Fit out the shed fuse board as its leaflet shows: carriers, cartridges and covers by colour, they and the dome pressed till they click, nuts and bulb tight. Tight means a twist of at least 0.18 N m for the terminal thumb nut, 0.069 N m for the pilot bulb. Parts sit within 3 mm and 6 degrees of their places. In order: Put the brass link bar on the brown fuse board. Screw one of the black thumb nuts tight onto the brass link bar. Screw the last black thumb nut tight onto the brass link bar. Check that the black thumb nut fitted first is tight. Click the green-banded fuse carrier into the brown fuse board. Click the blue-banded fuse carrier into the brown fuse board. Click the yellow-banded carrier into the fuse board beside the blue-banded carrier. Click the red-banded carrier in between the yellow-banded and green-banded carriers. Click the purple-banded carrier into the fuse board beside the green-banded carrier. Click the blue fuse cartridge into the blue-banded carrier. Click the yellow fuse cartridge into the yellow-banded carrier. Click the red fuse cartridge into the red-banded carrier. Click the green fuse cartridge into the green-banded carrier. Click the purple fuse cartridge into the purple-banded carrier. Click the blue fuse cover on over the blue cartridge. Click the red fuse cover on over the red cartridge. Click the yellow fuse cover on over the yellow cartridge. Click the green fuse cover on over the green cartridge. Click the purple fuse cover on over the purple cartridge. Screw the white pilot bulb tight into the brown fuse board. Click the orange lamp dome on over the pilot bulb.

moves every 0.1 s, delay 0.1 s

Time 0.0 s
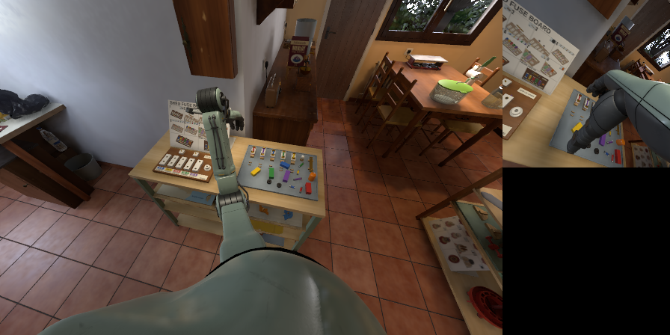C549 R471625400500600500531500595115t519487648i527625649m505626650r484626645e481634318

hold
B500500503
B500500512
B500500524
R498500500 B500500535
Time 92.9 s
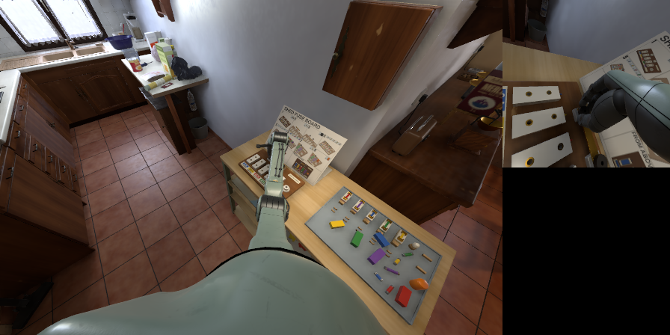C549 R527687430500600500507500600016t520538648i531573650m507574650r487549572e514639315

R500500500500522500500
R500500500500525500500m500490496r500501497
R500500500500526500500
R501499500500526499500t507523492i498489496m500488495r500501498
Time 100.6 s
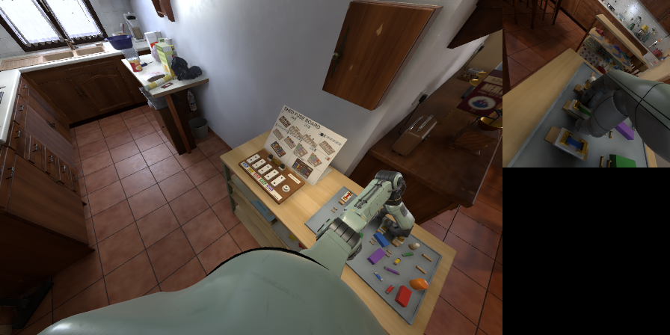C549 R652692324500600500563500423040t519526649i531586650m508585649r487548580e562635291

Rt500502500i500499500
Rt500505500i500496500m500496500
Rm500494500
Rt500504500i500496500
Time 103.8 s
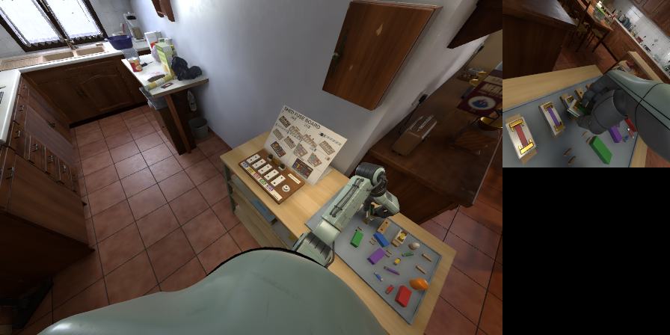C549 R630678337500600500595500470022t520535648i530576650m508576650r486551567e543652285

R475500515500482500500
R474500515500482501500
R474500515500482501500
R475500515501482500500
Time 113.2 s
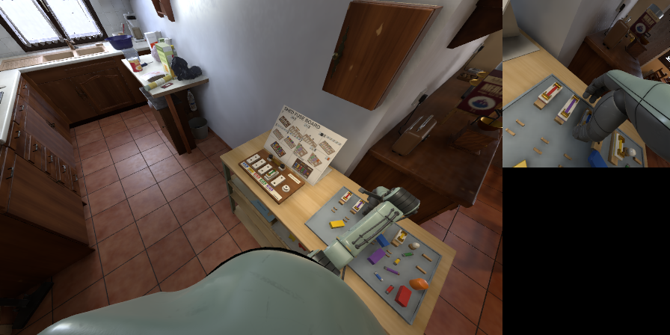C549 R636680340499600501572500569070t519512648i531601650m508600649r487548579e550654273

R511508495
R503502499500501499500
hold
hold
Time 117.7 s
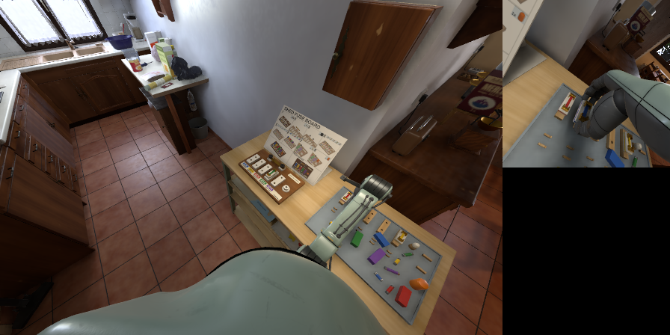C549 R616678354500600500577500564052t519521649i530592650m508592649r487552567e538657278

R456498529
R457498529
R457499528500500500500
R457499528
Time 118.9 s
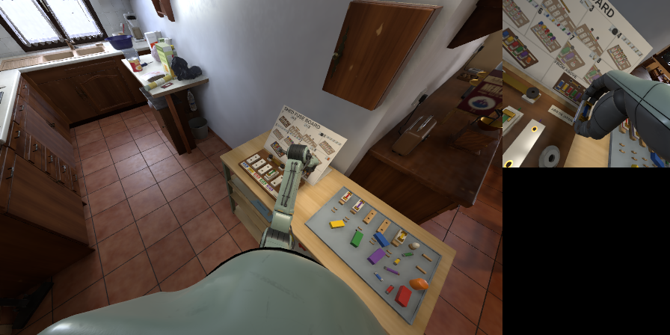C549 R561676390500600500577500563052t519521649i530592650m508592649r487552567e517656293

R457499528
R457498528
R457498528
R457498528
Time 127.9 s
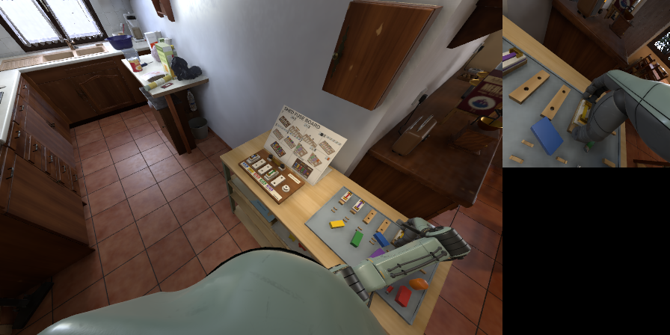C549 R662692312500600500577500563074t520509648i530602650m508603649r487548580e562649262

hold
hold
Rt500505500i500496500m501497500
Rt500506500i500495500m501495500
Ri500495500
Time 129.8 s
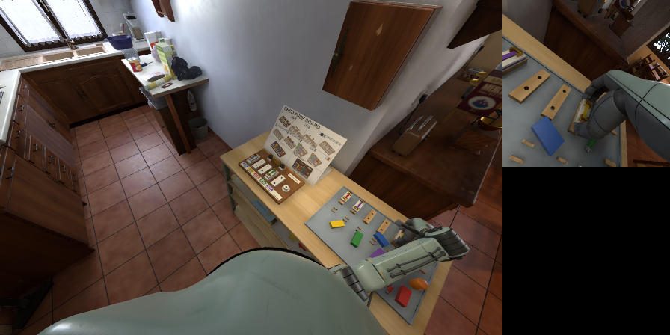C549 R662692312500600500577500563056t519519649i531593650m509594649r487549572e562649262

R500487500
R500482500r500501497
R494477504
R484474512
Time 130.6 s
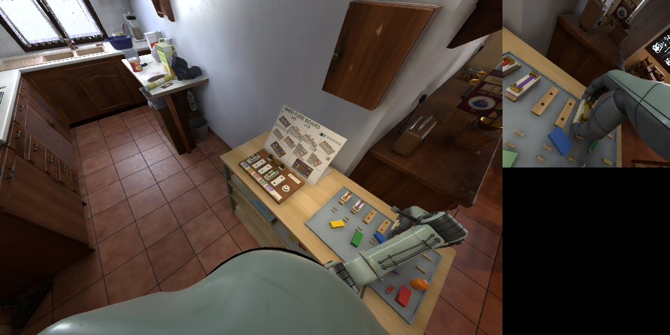C549 R649678321501600500577499563056t519519649i531593650m509594649r486552567e553654266

R455499531
R456499531
R456499531
R456499531
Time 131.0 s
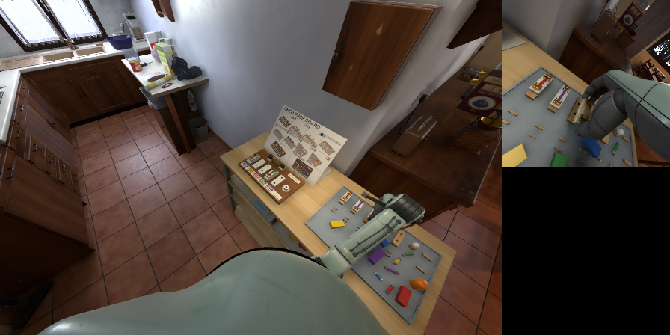C549 R629678335501600500577499563056t519519649i531593650m509594649r486552567e542658270

R455499531
R455499531
R456498531
R456499531
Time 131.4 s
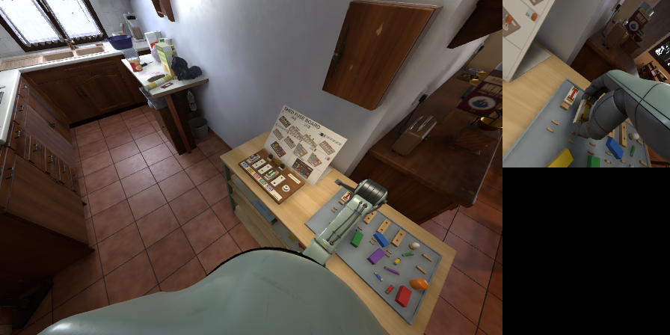C549 R609677349501600500577499563056t519519649i531593650m509594649r486552567e533661274

R456499531
R456498531t504533492
R456498531
R456498531
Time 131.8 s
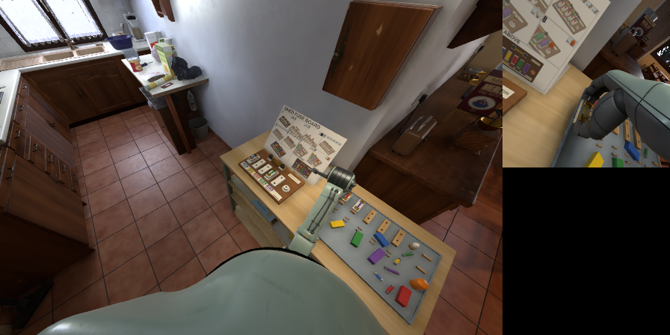C549 R590677362501600500577499563056t520519649i531593650m509594649r486552567e525661278

R457498531
R456499531
R456499531500500501500
R456498531
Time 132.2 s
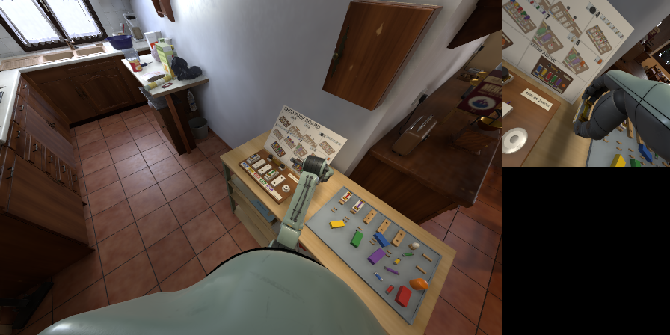C549 R573676374501600500577499563056t520519649i531594650m509594649r486552567e520661283

R456498530
R456498531
R456498531
R456498531
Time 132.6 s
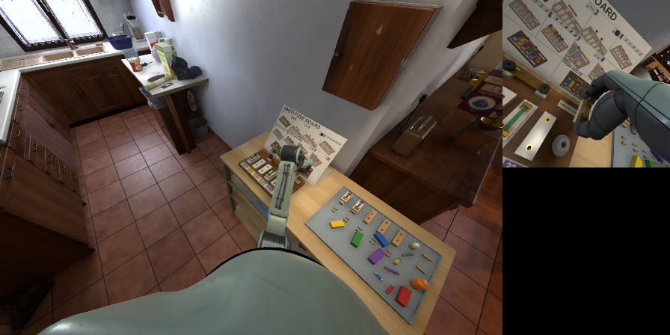C549 R551675390500600500578500563056t520519649i531594650m509594649r486552567e512657294

R456498530
R456498530
R456498530
R456498531
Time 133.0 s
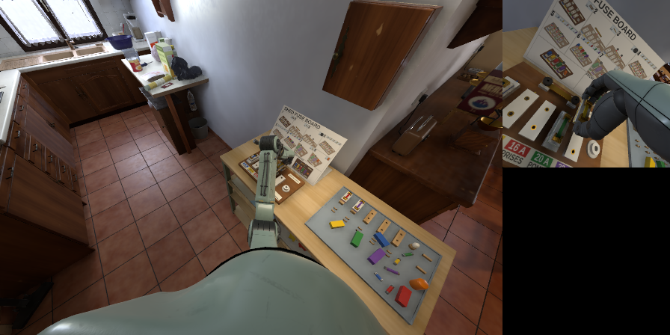C549 R531675403500600500578500563056t520519649i531594650m509594649r486552567e504651303

R457500531
R457504530
R465511524
R480519514
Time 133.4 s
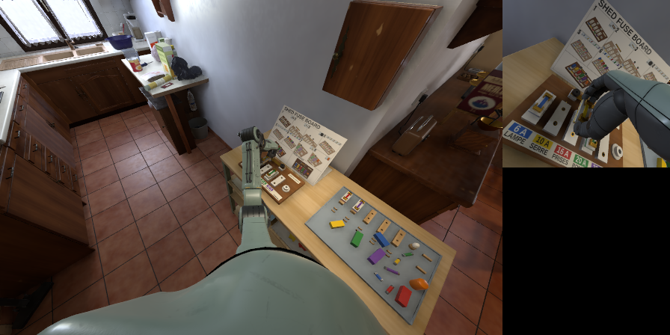C549 R512676416500600499578500563056t520519649i531594650m509594649r486552567e496643312

R493519505
R499509501
Rt502532493
hold
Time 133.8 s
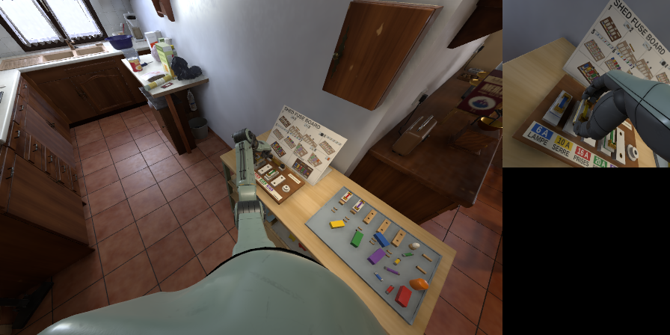C549 R509682419500600500577500563056t520519649i531594650m509594649r486552567e495643312

hold
hold
hold
hold
R500504499
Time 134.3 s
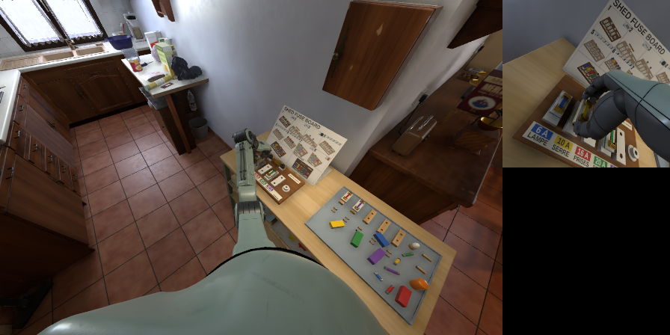C549 R509682419500600500577500563056t520519649i531593650m509594649r486552567e495643312

R500508498
R500509499
R500507500
R500506500
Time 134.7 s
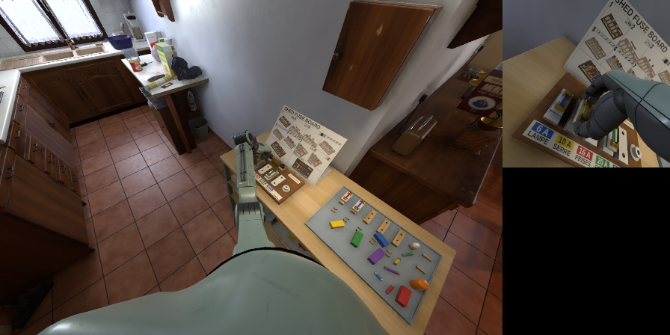C549 R509685418500600500577500563056t520519649i531593650m509594649r486552567e495644311

R500507499
R500509499
R500510500
R500510500
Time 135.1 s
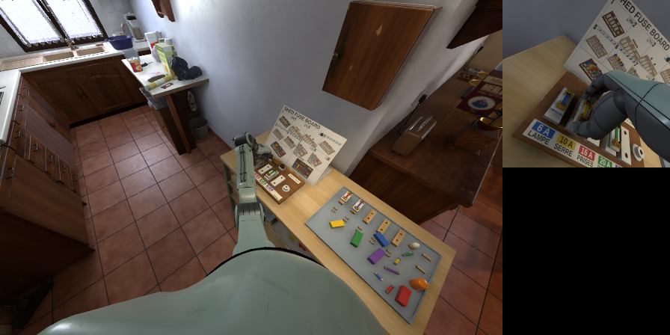C549 R509687419500600500578500563056t521519649i531593650m509594649r486552567e495644311

R500512499
R500514500
R500516500499500500500
hold
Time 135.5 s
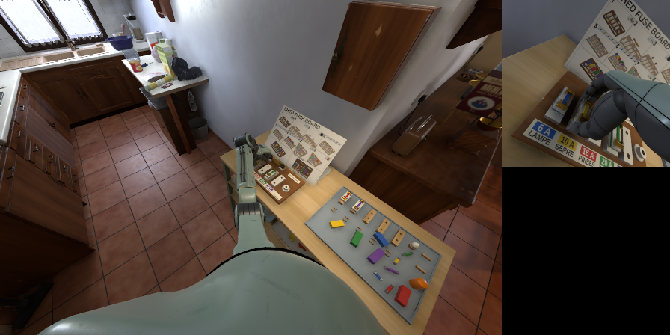C549 R509688419500600501578500563056t521519649i531593650m509594649r486552567e495644312

hold
R500507499t501517498i499491499m500492499
R500503499t499500500i500499500m500499500
R500502499t500499500i500501500m500501500
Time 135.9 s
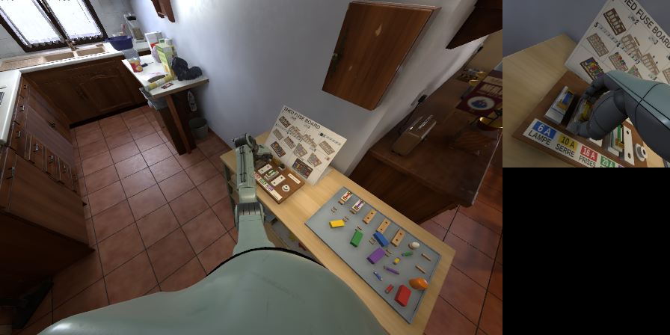C549 R509688419500600501578500563056t520518649i531593650m509594649r486552567e495644312

R500500499
R500493499t500501500i500501500m500501500
R501484499t500499500i500501500m500501500
R509475493t500495500i500505500m500504500r500500501
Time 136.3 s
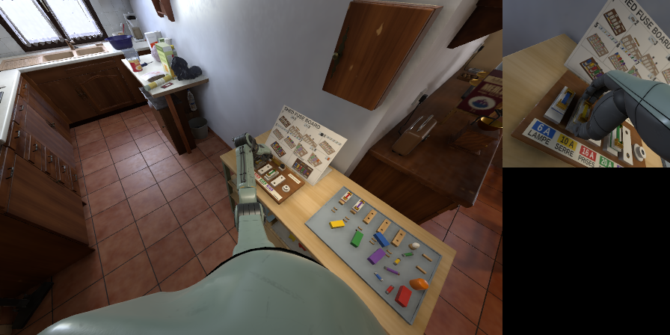C549 R509687418500600500578500563060t521516649i531595650m509596649r486552567e495644311

R519473485t499492500i500508500m500508500r500498505
R530483477t499492500i500509500m500510500r500499506
R539493471i500505500m500506500r500499506
R543500468r501499506
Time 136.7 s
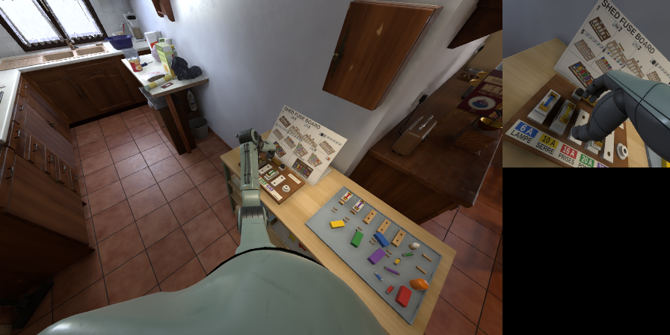C549 R519677411500600501578500563076t520509649i531604650m509604649r486551572e501649305

R544501468r501498505
R543502467r501498505
R543502467r500499503
R543502468
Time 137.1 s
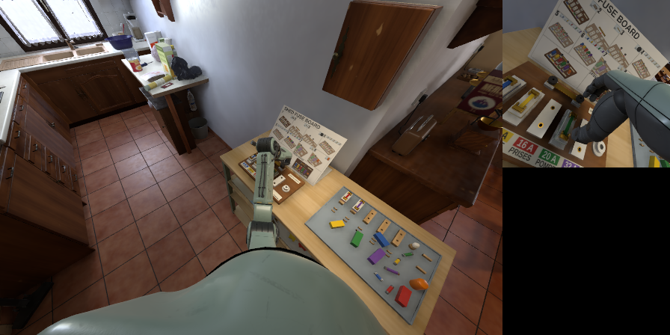C549 R538677396500600501577500563079t519507649i531604650m509605649r487549579e509656294

R543502468
R543502468
R543502468
R544501469
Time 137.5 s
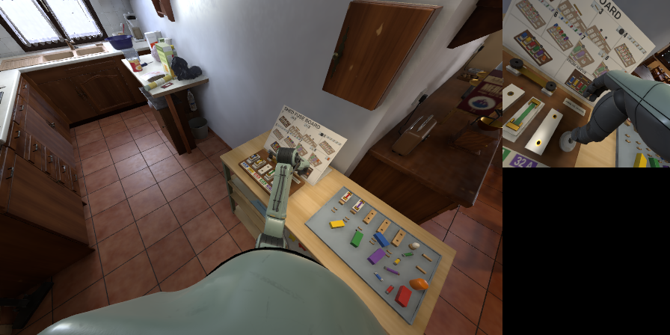C549 R557678382500600500577500563079t519507649i531604650m509605649r487549580e515661285

R545502471
R547502475
R548502479
R550501484
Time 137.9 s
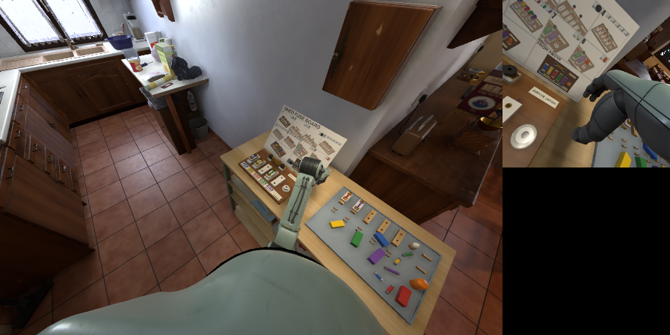C549 R577679370499600500577500563079t519507649i531604650m509605649r487549580e523661280

R552501487
R553501490
R553502492
R553502493
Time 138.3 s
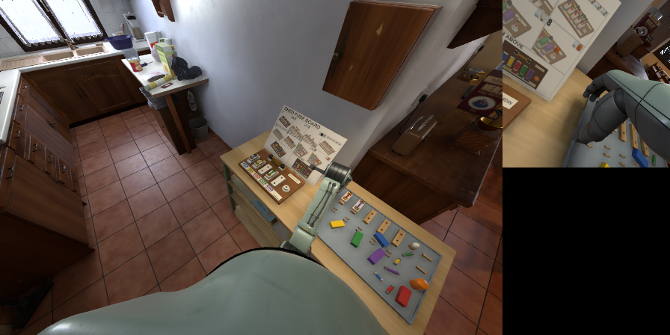C549 R600679365499600500577501563079t519507649i531604650m509605649r487549580e534658281

R550504493
R538508494
R525512496
R512508499
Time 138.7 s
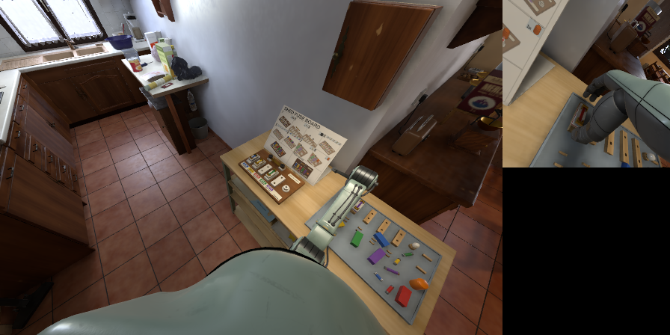C549 R619682362499600500577501563079t519507649i531604650m509605649r487549580e542653282

hold
R499500501
hold
hold
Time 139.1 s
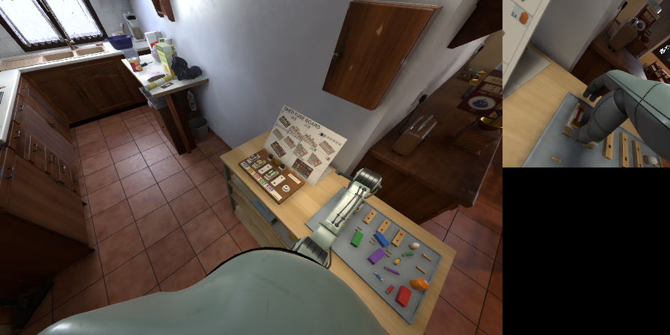C549 R622684362500600500578500563079t519507649i531604650m509605649r487549580e543653282

hold
hold
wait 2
R499509500
R499518500500501500500
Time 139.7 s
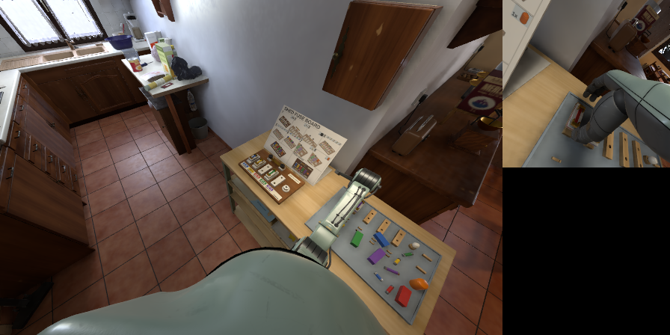C549 R621685362500600500578500563079t519507649i531604650m509605649r487549580e542654282

R499520500
R499515501
R499508500
hold
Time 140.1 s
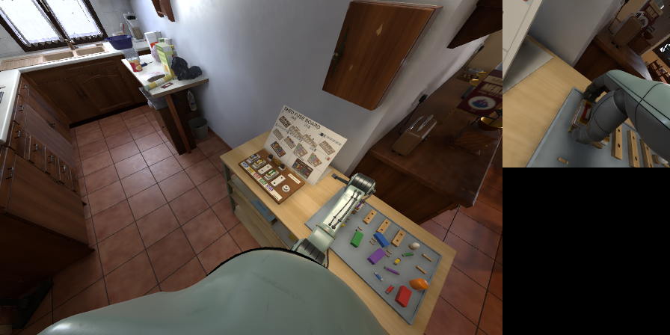C549 R621692362500600500578500562079t519507649i531604650m509605649r487549580e541655281

hold
Rt500502500i500498500m500498501
Rt500505500i500495500m500495501
Rt500505500
Rt500505500i500495500m500495500
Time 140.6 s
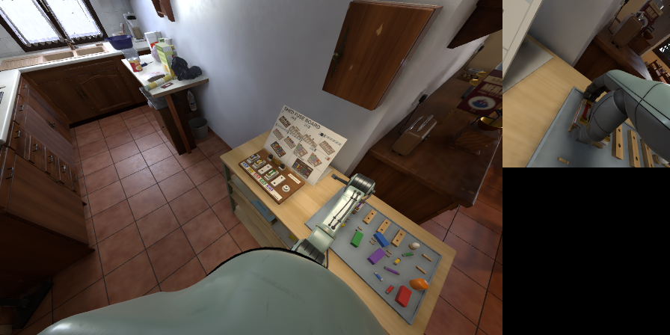C549 R621692362500600500578500562073t520510649i531601650m509602650r487549580e541655281

Rt500504500i500495500m500495500
Rt500504500i500495500m500494500
Rt500504500i500495500m500495500
Rt500501500i500499500m500499500
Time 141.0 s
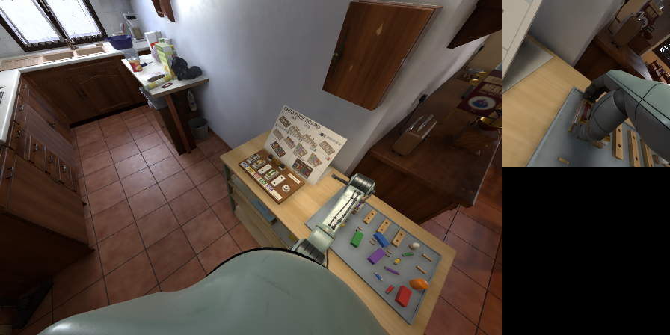C549 R621692362500600500578500562063t520513649i531596650m509596650r487549580e541655281

R500500500t501513499i499495499m499495498r500500498
Rt501525497i499489499m499489497r500500496
Rt502533494i498485498m499485496
Ri499485498r500500496
Rt502533493i499483497m500483496r500500497
